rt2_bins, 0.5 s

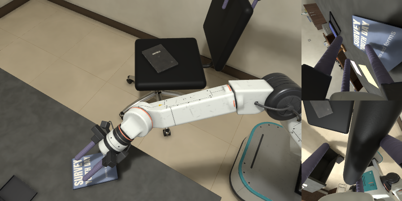R 602 -247 910, 8 5 -100, 6 -100 -5, 116. L 751 677 803, 41 71 -58, -28 -50 -82, 68. Camera 457 776 1514, 29 -49 -82, -85 -52 0

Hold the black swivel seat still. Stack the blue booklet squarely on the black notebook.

0 128 128 127 128 128 128 0 128 128 127 128 128 128 105
